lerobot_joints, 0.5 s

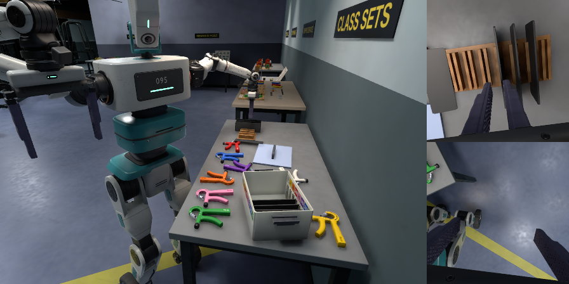R joints 15 117 11 121 -54 97 -147, 291 -369 386, 0 0 -100, 0 -100 0, 128. L joints 78 124 -105 66 -73 71 -30, 10 767 128, 0 -1 -100, -53 85 -1, 20. Torso joints 388. Base. Camera 889 -494 606, -64 65 -40, 72 70 -1
{"right_j1.pos": 14.7, "right_j2.pos": 117.1, "right_j3.pos": 10.6, "right_j4.pos": 121.4, "right_j5.pos": -53.6, "right_j6.pos": 96.8, "right_j7.pos": -147.3, "right_grip.pos": 100, "left_j1.pos": 78.1, "left_j2.pos": 124.4, "left_j3.pos": -104.8, "left_j4.pos": 66.1, "left_j5.pos": -72.8, "left_j6.pos": 71.0, "left_j7.pos": -29.9, "left_grip.pos": 15, "t1.pos": 388.1, "forward.pos": 0.0, "left.pos": 0.0, "turn_left.pos": 0.0}

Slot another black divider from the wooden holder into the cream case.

{"right_j1.pos": 14.7, "right_j2.pos": 117.1, "right_j3.pos": 10.7, "right_j4.pos": 121.4, "right_j5.pos": -53.6, "right_j6.pos": 96.8, "right_j7.pos": -147.3, "right_grip.pos": 100, "left_j1.pos": 78.2, "left_j2.pos": 123.8, "left_j3.pos": -105.2, "left_j4.pos": 64.7, "left_j5.pos": -72.9, "left_j6.pos": 70.8, "left_j7.pos": -30.7, "left_grip.pos": 15, "t1.pos": 388.1, "forward.pos": -0.1, "left.pos": 0.0, "turn_left.pos": 0.0}
